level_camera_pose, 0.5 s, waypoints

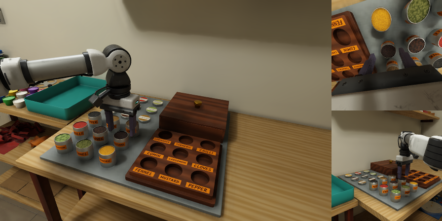R -124 357 520, 0 100 -1, -95 1 31, 66. Base. Camera 1302, 2 48 88, 100 -5 0
R469589380500600499405501531066 B500500500

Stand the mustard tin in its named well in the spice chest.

R468599381500600500405500532066
